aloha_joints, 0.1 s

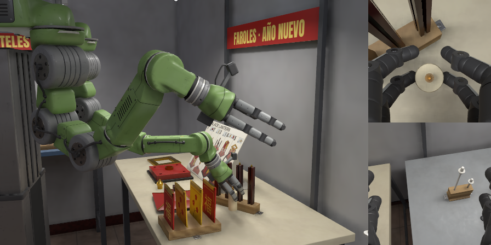R joints 46 -16 77 77 72 -106 94, 545 -450 437, 86 0 -50, 0 -100 0, 126, tips 18 -74 147, 18 74 147, -18 74 147, -18 -74 147. L joints -22 0 44 49 2 -75 147, 643 48 90, 57 9 -82, 16 -99 0, 25, tips 18 20 147, 18 -20 147, -18 -23 148, -18 23 148. Torso joints 790. Base. Camera 267 -1170 576, 15 98 -17, 99 -15 -2
[-0.389, 0.008, 0.773, 0.849, 0.027, -1.311, 2.562, 0.20, 0.018, 0.020, 0.147, 0.018, -0.020, 0.147, -0.018, -0.023, 0.148, -0.018, 0.023, 0.148, 0.798, -0.278, 1.340, 1.337, 1.256, -1.853, 1.647, 1.00, 0.018, -0.074, 0.147, 0.018, 0.074, 0.147, -0.018, 0.074, 0.147, -0.018, -0.074, 0.147, 0.790, 0.000, 0.000, 0.000]

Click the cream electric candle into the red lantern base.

[-0.386, -0.007, 0.794, 0.863, 0.040, -1.334, 2.560, 0.19, 0.018, 0.021, 0.147, 0.018, -0.021, 0.147, -0.018, -0.015, 0.145, -0.018, 0.015, 0.145, 0.798, -0.279, 1.340, 1.338, 1.256, -1.853, 1.647, 1.00, 0.018, -0.074, 0.147, 0.018, 0.074, 0.147, -0.018, 0.074, 0.147, -0.018, -0.074, 0.147, 0.791, 0.000, 0.000, 0.000]
